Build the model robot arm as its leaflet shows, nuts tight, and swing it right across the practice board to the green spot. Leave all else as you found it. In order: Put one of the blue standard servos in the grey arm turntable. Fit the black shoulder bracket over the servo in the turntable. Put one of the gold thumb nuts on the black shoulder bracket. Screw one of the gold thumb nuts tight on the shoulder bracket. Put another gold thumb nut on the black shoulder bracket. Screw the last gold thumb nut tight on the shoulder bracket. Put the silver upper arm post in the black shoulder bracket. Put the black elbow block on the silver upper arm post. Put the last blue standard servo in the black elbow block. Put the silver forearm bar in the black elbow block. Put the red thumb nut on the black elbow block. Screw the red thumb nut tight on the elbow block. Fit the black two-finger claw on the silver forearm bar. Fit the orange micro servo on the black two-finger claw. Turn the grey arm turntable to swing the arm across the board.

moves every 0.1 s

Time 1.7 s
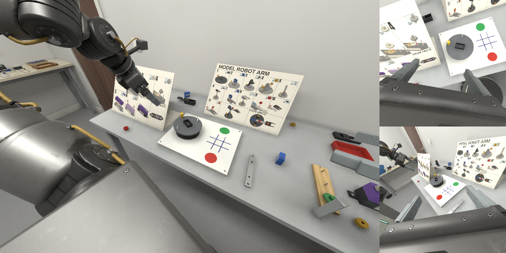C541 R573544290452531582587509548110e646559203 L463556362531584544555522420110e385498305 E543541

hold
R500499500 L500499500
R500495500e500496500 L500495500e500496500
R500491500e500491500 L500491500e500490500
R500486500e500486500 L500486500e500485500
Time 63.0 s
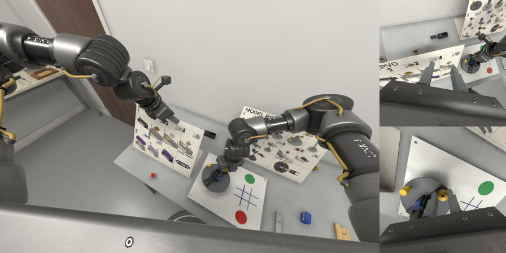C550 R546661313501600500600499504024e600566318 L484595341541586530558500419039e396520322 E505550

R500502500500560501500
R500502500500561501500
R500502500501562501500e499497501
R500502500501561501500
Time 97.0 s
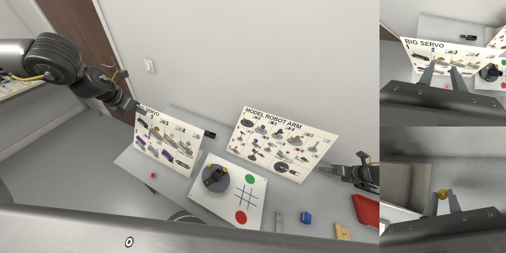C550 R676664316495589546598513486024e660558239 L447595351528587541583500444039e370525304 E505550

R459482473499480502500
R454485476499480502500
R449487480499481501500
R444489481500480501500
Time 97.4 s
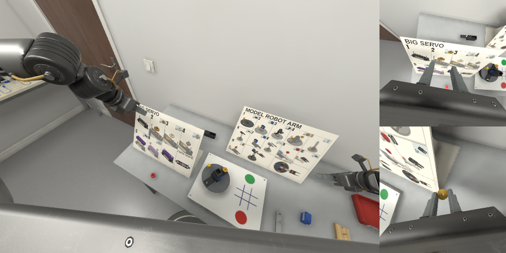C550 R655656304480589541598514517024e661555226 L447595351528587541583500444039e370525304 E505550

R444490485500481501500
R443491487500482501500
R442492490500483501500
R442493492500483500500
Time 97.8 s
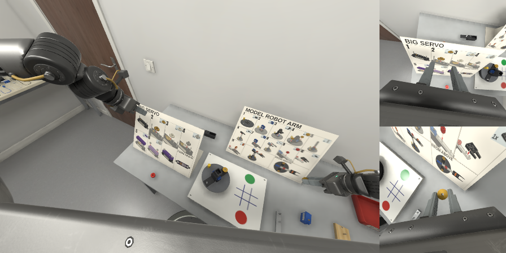C550 R635653298471589535591515539024e660554223 L447595351528587541583500444039e370525304 E505550

R442493494500484500500
R442493495501485500500
R442493496501485499500
R443493497501485499500
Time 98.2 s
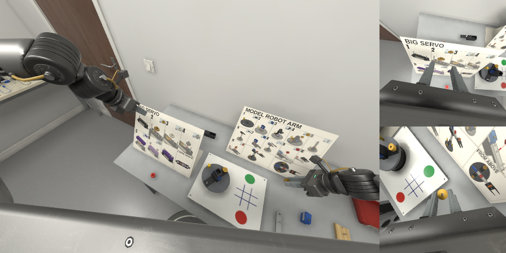C550 R607649295464589528578513561024e661555231 L447595351528587541583500444039e370525304 E505550

R443493499501486499500
R443494499501486499500e495505548
R442494500501486499500
R444493502501487499500
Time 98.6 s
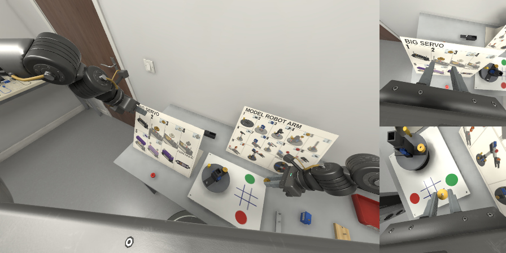C550 R583646295460589521564510576024e658558250 L447594351528587541583500444039e370525304 E505550

R443493501501487498500
R443493501502487498500
R442493503503487499500
R442494503503487500500e457503571
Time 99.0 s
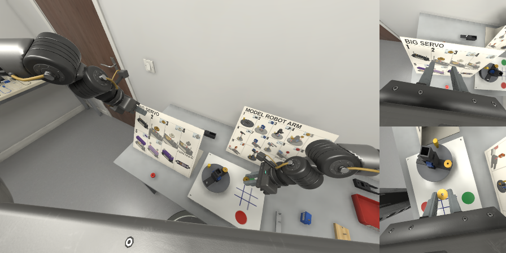C550 R559644295459590516549506587024e647561279 L447594351528587541583500444039e370525304 E505550

R443495503503488500500
R443497504503488500500
R442500504503488500500
R446506503503488500500
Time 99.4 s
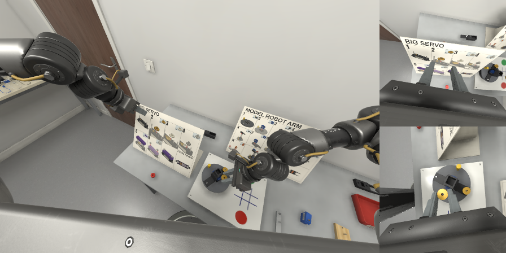C550 R538643296457589513534503594024e623563305 L447594351528587541583500444039e370525304 E505550

R456517502503491501500e455518527
R469527502502494501500e472528511
R485527501501496501500
R497521500
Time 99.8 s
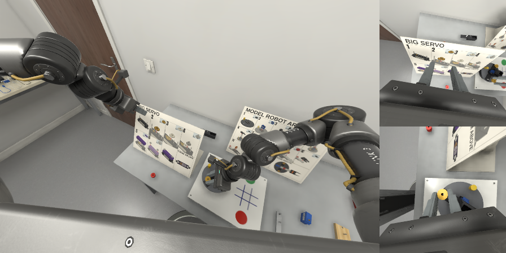C550 R521652297455589510522500598024e609573312 L447595351528587541583500444039e371525304 E505550

R502512500
R501507500
R500504500
R500503500
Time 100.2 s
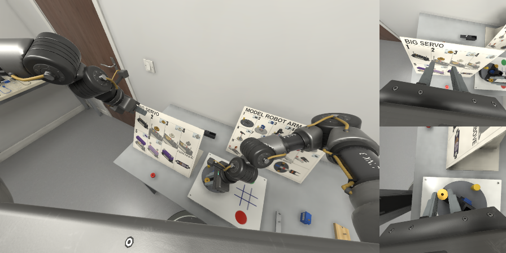C550 R520656297454588510522500598024e610577310 L447594351528587541583500444039e370525304 E505550

hold
hold
hold
hold
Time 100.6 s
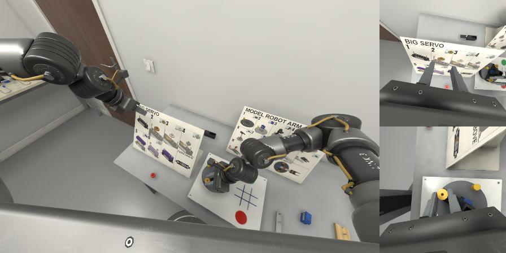C550 R521656297454588510522500598024e611577310 L447594351528587541583500444039e370525304 E505550

hold
R500500499
R501501499
R501503499
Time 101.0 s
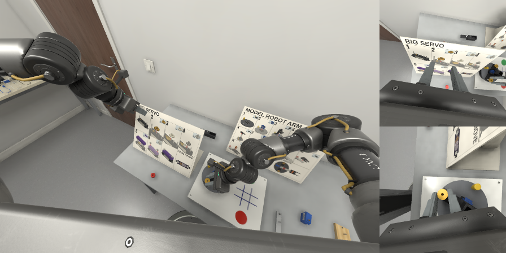C550 R521657297455588510522500598024e611578310 L447594351528587541583500444039e370525304 E505550

R500505499
R500505500
R500504500
R501504501
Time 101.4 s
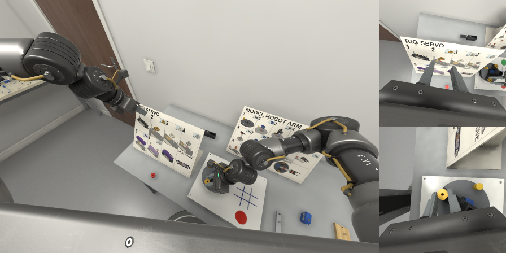C550 R521658297455589510522500598024e611579309 L447594351528587541583500444039e370525304 E505550

R501506501
R501506501
R501499500
hold
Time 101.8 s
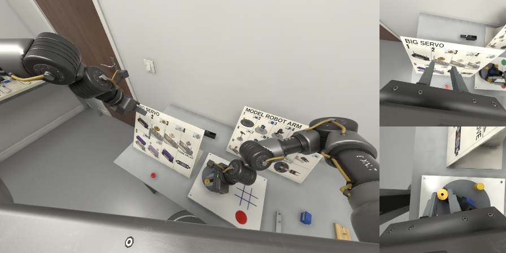C550 R521659297455589510521499598024e611580309 L447594351528587541583500444039e371525305 E505550

hold
hold
hold
hold
R501499501
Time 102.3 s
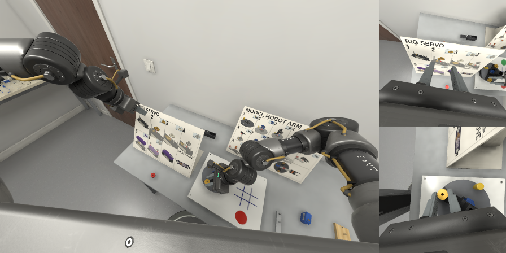C550 R521659297455589510522500598024e611580309 L447594351528587541583500444039e370525304 E505550

R501498501
R501497501
hold
R501499502
R501501502
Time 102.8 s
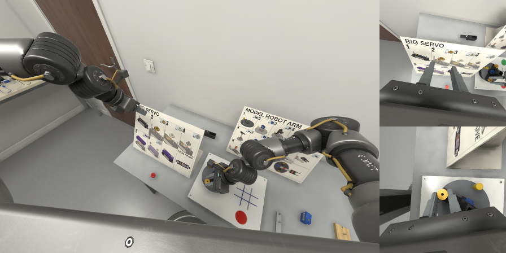C550 R521658297455589510522500598024e611579309 L447594351528587541583500444039e370525304 E505550

R501502502
R501504501
R501506501
R501500501
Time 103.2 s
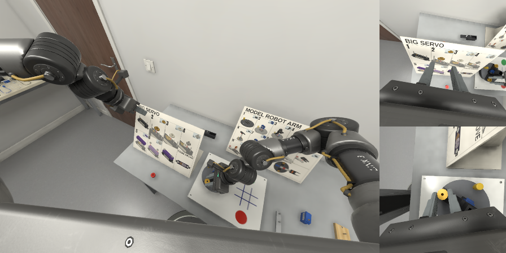C550 R521659297455589511521499598024e611580309 L447594351528587541583500444039e371525305 E505550

hold
hold
hold
hold
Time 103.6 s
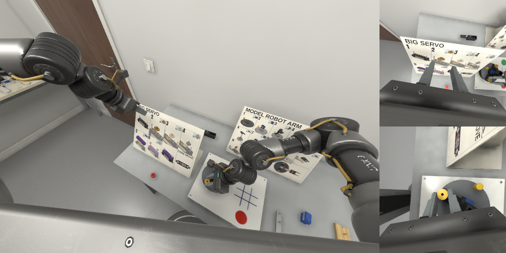C550 R521658297455589510521500598024e611580309 L447594351528587541583500444039e370525304 E505550

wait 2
R501500501
R501502502
R501503501
R501504501
hold
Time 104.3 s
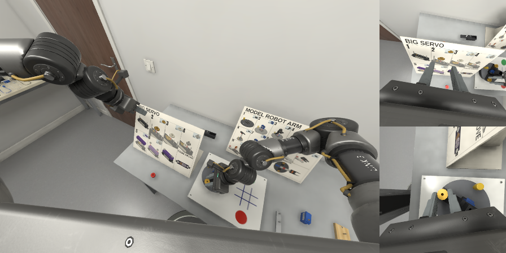C550 R521659297455589511521499598024e611580309 L447594351528587541583500444039e371525305 E505550

hold
R500502501
hold
R500503500
hold
R500504500
